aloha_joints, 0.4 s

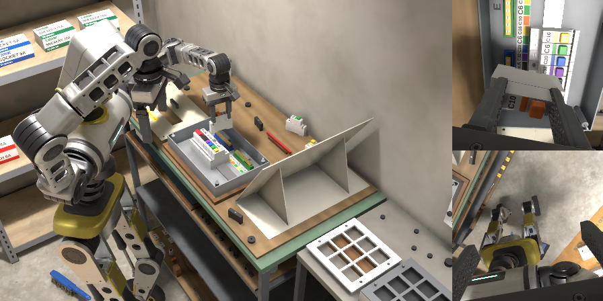R joints 168 28 -122 80 -27 115 -133, 297 -167 533, 0 0 -100, 0 -100 0, 110. L joints 65 75 -51 123 93 -106 -10, 343 321 186, 0 0 -100, -83 -56 0, 44. Torso joints 468. Base. Camera 664 -1083 1281, -16 74 -66, 98 19 -3
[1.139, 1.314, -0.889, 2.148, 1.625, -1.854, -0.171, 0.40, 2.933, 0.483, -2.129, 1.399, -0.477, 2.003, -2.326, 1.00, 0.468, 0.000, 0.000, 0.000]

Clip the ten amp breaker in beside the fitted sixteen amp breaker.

[1.225, 1.067, -1.091, 2.153, 1.527, -1.807, 0.235, 0.31, 2.934, 0.482, -2.129, 1.396, -0.476, 2.005, -2.326, 1.00, 0.467, 0.000, 0.000, 0.000]
